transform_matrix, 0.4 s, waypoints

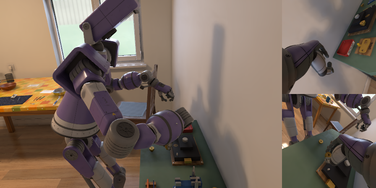R 359 -161 83, 0 -1 -100, -33 94 -1, 17, tips 15 32 123, 24 63 125, 5 64 125, -10 43 56. L 418 238 125, 34 4 -94, -77 59 -25, 9, tips 17 -30 106, 18 -64 107, 6 -44 74, -10 -40 66. Base. Camera 266 -961 686, -2 92 -38, 100 -1 -6
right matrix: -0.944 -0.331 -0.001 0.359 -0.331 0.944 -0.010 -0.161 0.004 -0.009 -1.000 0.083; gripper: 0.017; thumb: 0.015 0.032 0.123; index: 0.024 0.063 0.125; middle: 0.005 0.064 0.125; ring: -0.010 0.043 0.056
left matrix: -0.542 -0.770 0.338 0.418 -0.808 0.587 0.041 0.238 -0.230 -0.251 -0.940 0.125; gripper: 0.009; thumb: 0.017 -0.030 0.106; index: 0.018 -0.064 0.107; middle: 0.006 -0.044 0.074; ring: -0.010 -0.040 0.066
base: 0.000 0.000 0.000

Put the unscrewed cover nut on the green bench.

right matrix: -0.935 0.354 -0.003 0.330 0.354 0.935 -0.004 -0.150 0.001 -0.005 -1.000 0.076; gripper: 0.002; thumb: 0.016 0.047 0.118; index: 0.022 0.054 0.122; middle: 0.005 0.056 0.122
left matrix: -0.542 -0.770 0.337 0.418 -0.808 0.587 0.042 0.238 -0.230 -0.250 -0.941 0.125; thumb: 0.018 -0.029 0.106; index: 0.018 -0.064 0.108
